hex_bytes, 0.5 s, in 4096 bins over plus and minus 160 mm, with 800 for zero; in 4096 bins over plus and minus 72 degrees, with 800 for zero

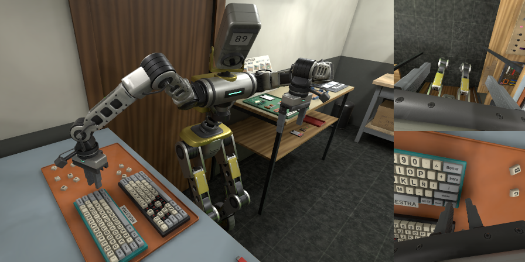R -330 556 626, 0 100 0, -90 0 44, 25. L 359 376 768, 0 100 0, -82 0 -57, 110. Base. Camera 619, 2 47 88, 100 -4 0

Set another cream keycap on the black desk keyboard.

93CD8F8AD80680568BC5C800800800800800800000800800800
